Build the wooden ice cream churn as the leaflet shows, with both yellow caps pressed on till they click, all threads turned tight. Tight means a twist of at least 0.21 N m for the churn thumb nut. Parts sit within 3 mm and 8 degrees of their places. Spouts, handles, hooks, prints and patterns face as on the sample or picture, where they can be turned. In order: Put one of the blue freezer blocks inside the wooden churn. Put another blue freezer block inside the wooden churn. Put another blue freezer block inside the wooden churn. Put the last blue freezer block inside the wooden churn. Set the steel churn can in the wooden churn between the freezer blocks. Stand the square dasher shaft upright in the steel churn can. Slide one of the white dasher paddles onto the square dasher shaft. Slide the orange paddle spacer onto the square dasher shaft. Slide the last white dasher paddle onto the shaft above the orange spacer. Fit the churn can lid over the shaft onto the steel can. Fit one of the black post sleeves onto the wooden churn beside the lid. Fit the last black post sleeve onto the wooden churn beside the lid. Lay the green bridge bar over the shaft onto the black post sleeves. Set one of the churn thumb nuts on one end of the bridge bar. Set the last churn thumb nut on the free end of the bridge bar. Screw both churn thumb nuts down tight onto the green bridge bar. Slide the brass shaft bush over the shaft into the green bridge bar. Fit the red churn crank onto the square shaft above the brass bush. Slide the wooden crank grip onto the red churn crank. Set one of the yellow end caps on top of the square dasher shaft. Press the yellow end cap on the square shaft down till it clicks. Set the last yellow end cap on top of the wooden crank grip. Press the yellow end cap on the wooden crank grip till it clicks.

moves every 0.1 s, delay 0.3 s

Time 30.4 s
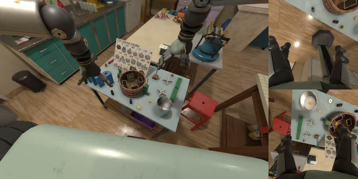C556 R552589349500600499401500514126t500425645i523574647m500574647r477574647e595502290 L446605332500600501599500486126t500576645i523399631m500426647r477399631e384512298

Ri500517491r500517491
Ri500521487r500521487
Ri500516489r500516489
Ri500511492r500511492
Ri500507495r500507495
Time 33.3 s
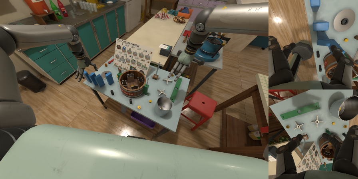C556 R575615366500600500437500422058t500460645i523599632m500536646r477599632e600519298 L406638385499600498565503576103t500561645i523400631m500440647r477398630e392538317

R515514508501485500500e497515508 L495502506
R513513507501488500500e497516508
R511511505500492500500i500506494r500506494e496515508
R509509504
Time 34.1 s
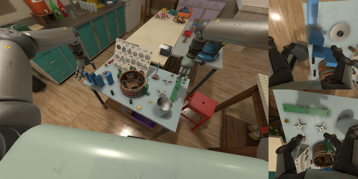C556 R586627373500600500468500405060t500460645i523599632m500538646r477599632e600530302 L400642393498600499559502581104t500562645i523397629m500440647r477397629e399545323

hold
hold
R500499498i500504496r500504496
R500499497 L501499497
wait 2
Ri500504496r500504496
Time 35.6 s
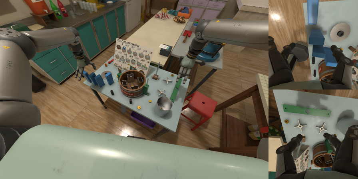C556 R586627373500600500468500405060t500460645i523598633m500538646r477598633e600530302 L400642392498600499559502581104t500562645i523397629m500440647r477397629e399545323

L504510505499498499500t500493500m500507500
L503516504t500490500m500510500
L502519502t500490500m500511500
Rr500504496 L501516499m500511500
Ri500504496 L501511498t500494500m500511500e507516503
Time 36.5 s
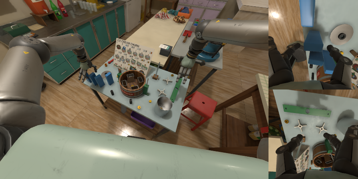C556 R586627373500600500468500405060t500460645i523597634m500538646r477597634e600530302 L402652395499600497557503582076t500550645i523397629m500456647r477397629e404553326

Lt500491500m500501500
Rr500504496 Lt500490500m500499500
Ri500504496 Lt500499500m500505499
Rr500504497 L501498498t500492498i500504503m500520495r500504504
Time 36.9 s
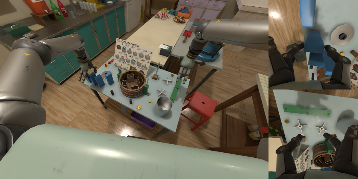C556 R586627373500600500468500405060t500460645i523597634m500538646r477598633e600530302 L401653395499600498557502582057t500542645i523397629m500467647r477397629e404555326

Ri500504497r500503498 L501495498t500484496i500506505m500533489r500506505
Ri500502498r500503497 L500490498t500477494i500506505m500536486r500506505
Ri500504497 L500481499500498500500i500506505m500533487r500506505
Ri500502498r500502498 L501473499500497500500t500474493i500506505m500535486r500506505
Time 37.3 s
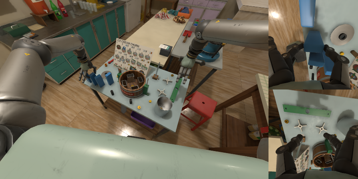C556 R586627373500600500468500405060t500460645i523599632m500538646r477600632e600530302 L401653395499600498557502582052t500538645i523398630m500469646r477398629e404554326

Ri500501499 L501465498500496500500i500507505r500506505
L501458498500494500500t500475494i500507504m500535487r500506504
Ri500502498 L503453498500491500500t500476494i500507504
L505451497500490500500i500507504m500534487r500503502
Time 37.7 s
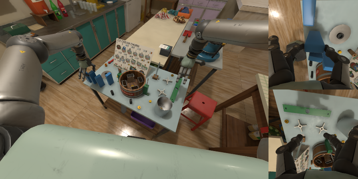C556 R586627373500600500468500405060t500460645i523603629m500538646r477600632e600530302 L401646395499600497555503584049t500538645i523405636m500471646r477405636e404551325

L512451496500489500500t500477494i500507504r500504502e508473499
L520455494500488500500e510471499
L530464492500487501500i500505502r500503502e511472498
L539472490499486501500m500534488r500504502e512478498
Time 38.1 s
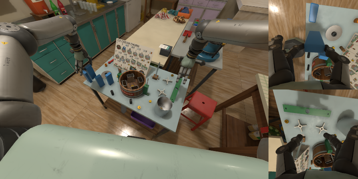C556 R586627373500600500468500405060t500460645i523601631m500538646r477601631e600530302 L402627395500600498545502590049t500538645i523414641m500470646r477411640e402541324

L546481488499486500500i500503501e513483500
L548490487500486500500e511488501
L548496487500486500500r500502501e514491503
L549499487500486500500t500478495m500533488r500503501e517493505
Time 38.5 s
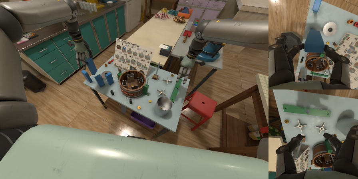C556 R586627373500600500468500405060t500460645i523601631m500538646r477601631e600530302 L414611392500600498526502597049t500537645i523421644m500470646r477415642e404528322

L549502487500487500500e518498507
L550504487500487499500e519502509
L549505487499487499500r500502501e523499508
L548505487500488500500e525499508
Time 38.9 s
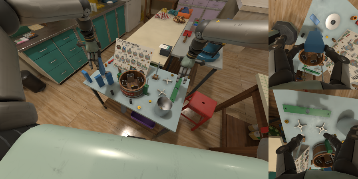C556 R586627373500600500468500405060t500460645i523601631m500538646r477601631e600530302 L435609387500600497505503600049t500537645i523422645m500470646r477419644e408523322

L548507488500489500500e525505509
L546510487500490499500e524510511
L537514490500493499500e521512510
L528518492500495500500e519513509
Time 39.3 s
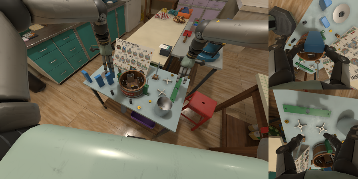C556 R586627373500600500468500405060t500460645i523601631m500538646r477601631e600530302 L457611382500600498486502599049t500537645i523422645m500470646r477422645e416522324

L517519494500496500500e514513507
L509517496
L503513497
L500507498
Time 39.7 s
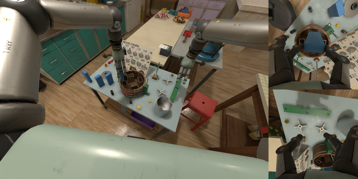C556 R586627373500600500468500405060t500460645i523601631m500538646r477601631e600530302 L474618378501600497474503597049t500537645i523422645m500470646r477423645e424526328

hold
hold
L500498499
hold
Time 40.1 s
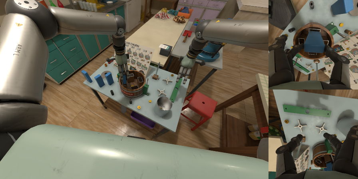C556 R586627373500600500468500405060t500460645i523601631m500538646r477601631e600530302 L476625378501600497472503596049t500537645i523422645m500470646r477423645e426530329

hold
hold
hold
hold
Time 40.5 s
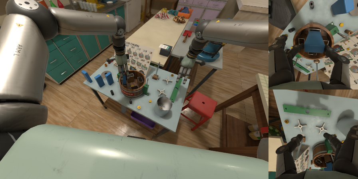C556 R586627373500600500468500405060t500460645i523601631m500538646r477601631e600530302 L476625378501600497473503596049t500537645i523422645m500470646r477423645e426530330

hold
hold
L499498499
hold
hold
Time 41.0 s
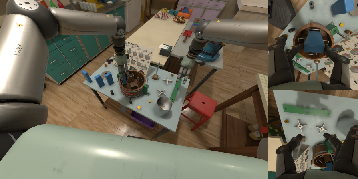C556 R586627373500600500468500405060t500460645i523601631m500538646r477601631e600530302 L476625378501600497473503596049t500537645i523422645m500470646r477423645e426530330

hold
L498502497
L497504496501501500500
L498505497
L499505498
L499505498
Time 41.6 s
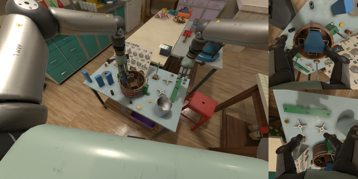C556 R586627373500600500468500405060t500460645i523601631m500538646r477601631e600530302 L476625378501600497473503596049t500537645i523422645m500470646r477423645e425530329

L499505498
L500506498
L500509498
L499515499
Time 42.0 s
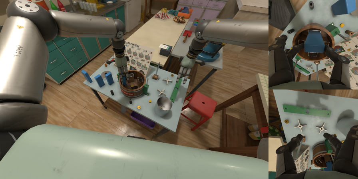C556 R586627373500600500468500405060t500460645i523601631m500538646r477601631e600530302 L476628377501600498473502596049t500537645i523422645m500470646r477423645e424531330

L499521499
L500526499
L500527499
L499525498
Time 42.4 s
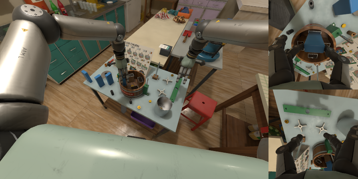C556 R586627373500600500468500405060t500460645i523601631m500538646r477601631e600530302 L475633377501600498473502596049t500537645i523422645m500470646r477423645e425534331

L499520498
L500513499
L500508498
hold
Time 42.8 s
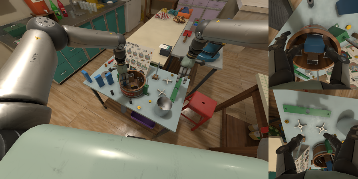C556 R586627373500600500468500405060t500460645i523601631m500538646r477601631e600530302 L475645377501600498473502596049t500537645i523422645m500470646r477423645e426542332

L499500498
hold
hold
L500500499t500489498m500517496
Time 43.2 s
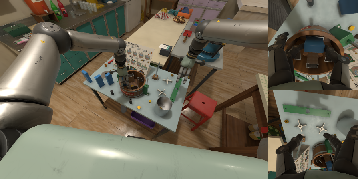C556 R586627373500600500468500405060t500460645i523601631m500538646r477601631e600530302 L476650377501600498473502596049t500537645i523422645m500470646r477423645e427545332

Lt500499500m500501500
Lt500501500m500499500
hold
Lt500501500
L499499498m500499500
L499497498t500505500i500498499m500495500r500498499
L499495499t500509500i500488494m500489500r500487493
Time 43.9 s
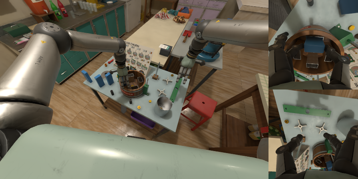C556 R586627373500600500468500405060t500460645i523601631m500538646r477601631e600530302 L476650377501600498473502596054t500539645i523422645m500468647r477423645e427545333

L500491499t500512500i500486492m500487500r500481489
L498486499t500508500i500486492r500482488
L489481501500498500500t500503500i500487491r500488491
L477480504500495500500t500499500i500490492r500492494e488488496
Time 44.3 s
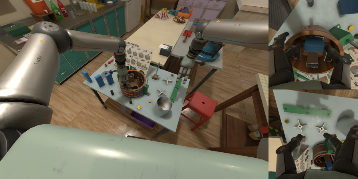C556 R586627373500600500468500405060t500460645i523601631m500538646r477601631e600530302 L475649377501600498473502596066t500545645i523415642m500461647r477416642e426544332

L463487506500491500500t500497500i500493494r500495496e479492494
L453495508500488500500t500498500e474499493
R499499499 L448500509500486500500r500499499e475502493
L448501510500486500500e479505494
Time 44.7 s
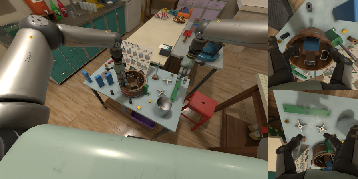C556 R586627373500600500468500405060t500460645i523601631m500538646r477601631e600530302 L469641378501600498468502595078t500550645i523401632m500454647r477399631e422540331

L449502509499485500500
L449502509499485500500
L450501509500486500500
L452501508500487500500
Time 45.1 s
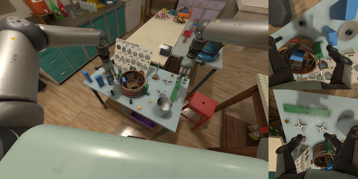C556 R586627373500600500468500405060t500460645i523601631m500538646r477601631e600530302 L447642383502600498449503586077t500548645i523398630m500454647r477398629e410539327

L458501506500490501500
L466501505500493501500
L477500504
L485499502
